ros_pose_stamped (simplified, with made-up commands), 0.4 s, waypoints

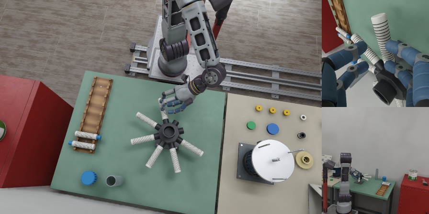R 668 17 886, 36 -63 -69, -3 73 -69, 26, tips 19 -19 145, 18 23 146, -18 23 146, -18 -19 145. Base. Camera 963 49 1804, -30 -6 -95, -17 98 0
pose: {position: {x: 0.6676, y: 0.0172, z: 0.8860}, orientation: {x: -0.084, y: 0.914, z: -0.360, w: 0.166}}
gripper: {position: 0.0265}
thumb: {thumb_x: 0.0186, thumb_y: -0.0194, thumb_z: 0.1448}
index: {index_x: 0.0184, index_y: 0.0231, index_z: 0.1460}
middle: {middle_x: -0.0184, middle_y: 0.0227, middle_z: 0.1462}
ring: {ring_x: -0.0184, ring_y: -0.0193, ring_z: 0.1449}
base: {forward: 0.0000, left: 0.0000, turn_left: 0.000}

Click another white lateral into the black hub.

pose: {position: {x: 0.7132, y: -0.0236, z: 0.9504}, orientation: {x: 0.212, y: 0.910, z: -0.111, w: 0.339}}
gripper: {position: 0.0313}
thumb: {thumb_x: 0.0187, thumb_y: -0.0233, thumb_z: 0.1461}
index: {index_x: 0.0184, index_y: 0.0239, index_z: 0.1461}
middle: {middle_x: -0.0184, middle_y: 0.0235, middle_z: 0.1463}
ring: {ring_x: -0.0184, ring_y: -0.0228, ring_z: 0.1458}
